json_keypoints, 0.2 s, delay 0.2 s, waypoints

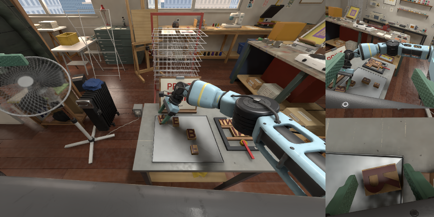R 553 35 42, -18 52 -84, 94 33 0, 75. L 275 291 456, 36 -93 -7, -93 -36 -1, 110. Base. Camera 123 5 543, 71 4 -71, 6 -100 0
{"right": {"points": [574.8, -27.2, 142.9, 508.0, 19.2, 42.6, 597.9, 50.3, 42.3]}, "left": {"points": [232.7, 403.0, 464.0, 214.6, 268.0, 455.3, 336.1, 314.3, 456.6]}, "base": [0.0, 0.0, 0.000]}

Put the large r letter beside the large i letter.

{"right": {"points": [574.5, -27.2, 137.0, 507.9, 19.4, 36.7, 597.9, 50.0, 36.2]}, "left": {"points": [231.7, 402.9, 463.8, 214.4, 267.8, 454.7, 335.6, 314.7, 456.1]}, "base": [0.1, 0.3, 0.000]}
